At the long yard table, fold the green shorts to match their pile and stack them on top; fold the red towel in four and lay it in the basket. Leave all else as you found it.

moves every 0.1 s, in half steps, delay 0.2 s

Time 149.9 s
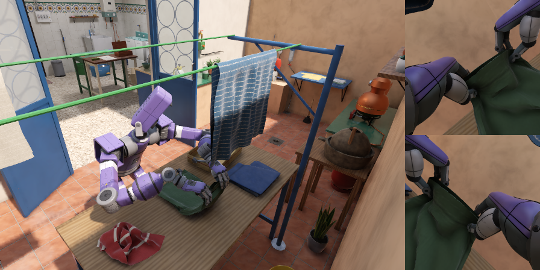C530 R513709460552584483579446473000t517547620i522561626m503558625r487554622e401703449 L533709486528584453456554572000t515454621i522439626m504441625r487448622e517701599

hold
hold
L500500500
hold
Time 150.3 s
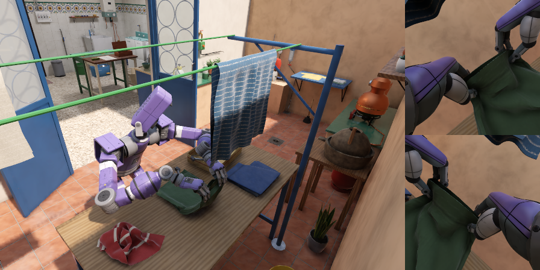C530 R512707462554582482578443474000t517547620i522561626m503558625r487554622e400704448 L531707487530582452457557570000t515454621i523439626m504441625r487448622e517701600

hold
B497500500
B487500500
B473499500
B460499500
B449500500
B442500499
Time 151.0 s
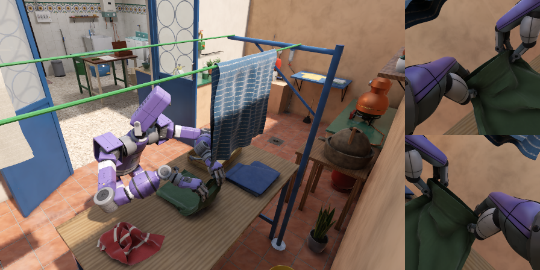C530 R508708465553583482578444474000t517547620i522561626m503558625r487554622e396704452 L527708490529583452457556570000t515454621i523439626m504441625r487448622e513701603

B438499499
B438499499
B441499500
B450500500
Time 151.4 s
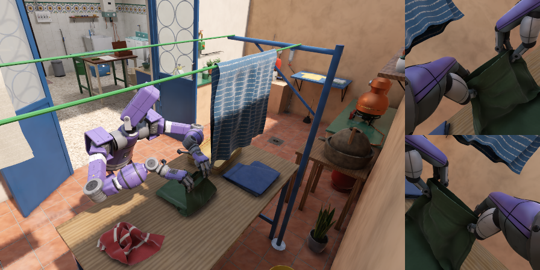C530 R489707480554582482578443474000t517547620i522561626m503558625r487554622e377704466 L508707505529582452457557570000t515454621i523439626m504441625r487448622e495701618

B461500500
B472500499
B485500500
hold
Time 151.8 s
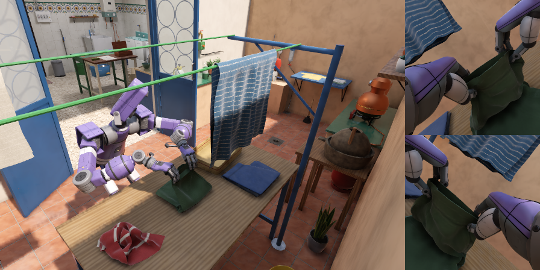C530 R471707494554582482578443474000t517547620i522562626m503558625r487554622e359704481 L490707519530582452457557570000t515454621i523439626m504441625r487448622e477701632

hold
hold
hold
hold
